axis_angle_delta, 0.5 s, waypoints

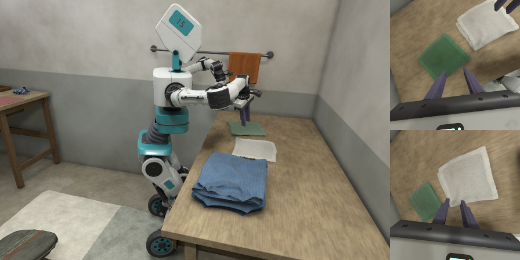R 442 -198 963, 27 25 -93, -71 -60 -37, 35. L 416 66 983, 35 -14 -93, -64 -76 -13, 54. Base. Camera -42 -1434 1432, 15 91 -38, 99 -14 3

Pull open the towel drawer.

right position: 0.2 -1.2 0.3; rotation: -0.34 0.13 0.93 4.6
left position: -0.2 -0.8 0.4; rotation: -0.24 0.38 0.89 6.2
